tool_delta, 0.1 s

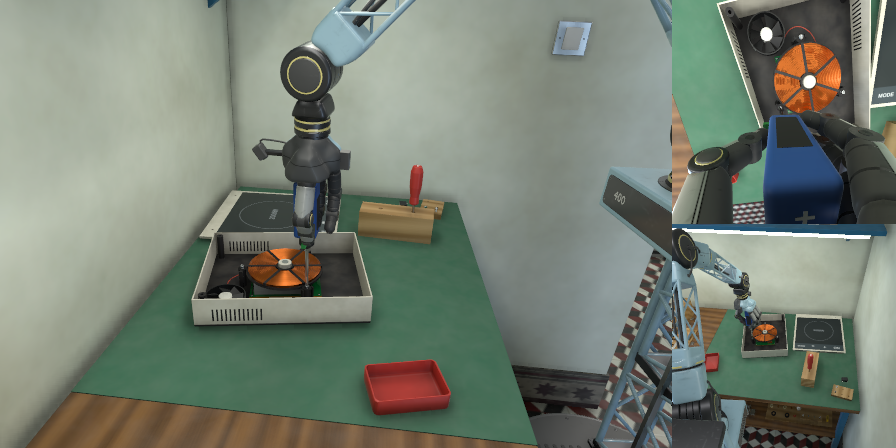R -30 372 771, 1 100 8, 20 -8 98, 36, tips 0 -28 175, 30 29 177, 0 31 177, -30 15 174. Base. Camera 557, 2 43 90, 100 -4 0

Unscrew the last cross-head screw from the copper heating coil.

R499500506500499500485t500522492i500484495m500479494r500500500 B500500500
